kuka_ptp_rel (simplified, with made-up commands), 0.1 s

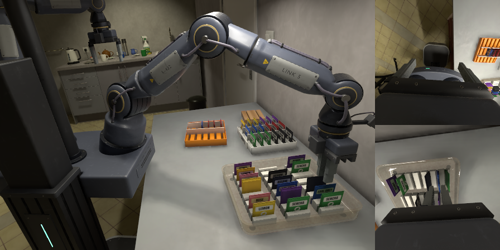R joints 113 41 14 56 -5 64 -24, -88 -755 103, 0 1 -100, -98 -20 0, 18. L joints -42 23 1 83 -15 87 46, 377 -2 381, 0 0 -100, 0 -100 0, 110. Torso joints 565. Base. Camera -605 -508 500, 89 17 -41, 13 -99 -11

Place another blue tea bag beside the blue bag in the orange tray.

R: PTP_REL {A1 0.02, A2 0.04, A3 -0.02, A4 -0.11, A5 0.03, A6 0.08, A7 -0.05}
